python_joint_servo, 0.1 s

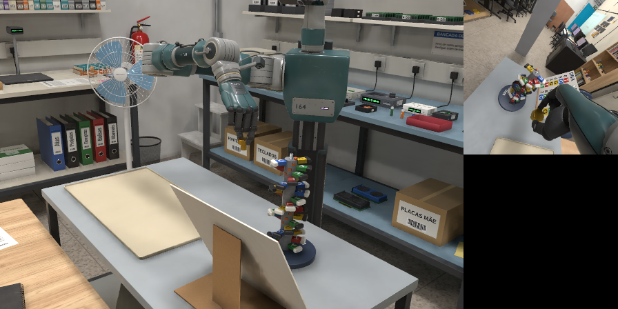R joints 104 59 -89 114 92 -63 16, 510 -121 1118, 1 0 -100, 75 66 1, 13, tips 15 28 124, 16 66 125, 7 45 62, -10 42 56, -22 42 51. Torso joints 710. Base. Camera 1581 106 1457, -92 -22 -33, -24 97 2
arm.servo_j([1.824, 1.035, -1.550, 1.997, 1.601, -1.108, 0.288])
arm.gripper.move(0.013)
arm.move_thumb(0.015, 0.028, 0.124)
arm.move_index(0.016, 0.066, 0.125)
arm.move_middle(0.007, 0.045, 0.062)
arm.move_ring(-0.010, 0.042, 0.056)
arm.move_little(-0.022, 0.042, 0.051)
torso.move(0.710)
base.move(0.000, 0.000, 0.000)

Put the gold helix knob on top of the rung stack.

arm.servo_j([1.886, 0.854, -1.534, 1.901, 1.538, -1.190, 0.520])
arm.gripper.move(0.000)
arm.move_thumb(0.016, 0.040, 0.121)
arm.move_index(0.017, 0.054, 0.121)
arm.move_ring(-0.011, 0.043, 0.056)
arm.move_little(-0.022, 0.042, 0.050)
